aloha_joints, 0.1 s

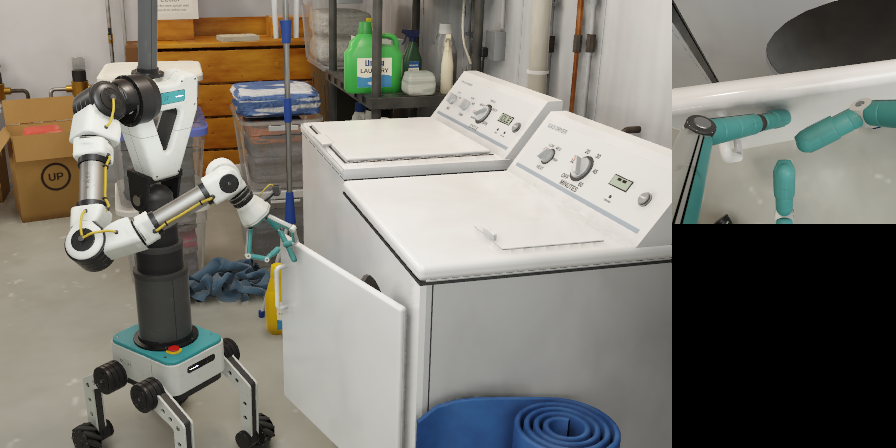R joints 33 33 -38 123 -137 81 -65, 497 25 762, 39 44 -81, 53 -83 -20, 8, tips 0 0 200, 14 8 146, -13 8 146. Torso joints 264. Base. Camera 1760 -1470 1515, -57 76 -32, 80 60 0
[0.572, 0.569, -0.663, 2.140, -2.387, 1.412, -1.137, 0.05, 0.000, 0.000, 0.200, 0.014, 0.008, 0.146, -0.013, 0.008, 0.146, 0.264, 0.000, 0.000, 0.000]

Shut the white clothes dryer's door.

[0.628, 0.437, -0.718, 2.053, -2.467, 1.432, -1.122, 0.05, 0.000, 0.000, 0.200, 0.014, 0.008, 0.146, -0.013, 0.008, 0.147, 0.264, 0.000, 0.000, 0.000]
